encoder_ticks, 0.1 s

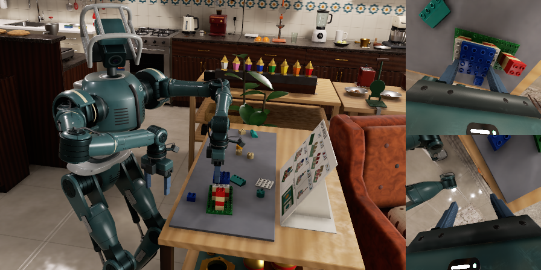R joints 95 42 -103 124 -92 80 -7, 352 -129 86, 1 0 -100, 100 0 1, 75. L joints 95 20 -101 85 -84 81 91, 495 57 100, 0 0 -100, 46 -89 1, 62. Torso joints 371. Base. Camera 1108 -1067 811, -48 79 -39, 85 53 3
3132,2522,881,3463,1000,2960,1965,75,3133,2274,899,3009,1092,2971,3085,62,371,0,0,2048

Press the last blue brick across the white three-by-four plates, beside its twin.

3135,2523,883,3465,1003,2962,1966,75,3136,2274,901,3013,1096,2976,3093,75,370,0,0,2048
